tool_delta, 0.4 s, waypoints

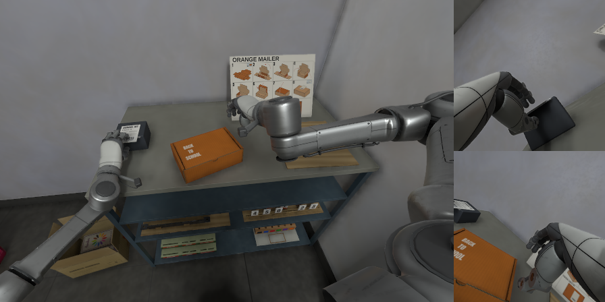R 32 371 522, -18 90 39, -36 -43 83, 64, tips 12 11 134, 25 91 135, 7 91 135, -11 91 131. L -390 486 551, -16 47 87, 8 88 -46, 28, tips 15 -29 134, 25 -73 135, 7 -73 136, -11 -73 131. Base. Head -19 44. Camera 1403, 0 69 72, 100 0 0

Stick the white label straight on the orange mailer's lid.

R500500500500500500499t500500500i500500500m500500500r500500500 L500495510500500500501t500500500i500500500r500500500 B500500500 E501500
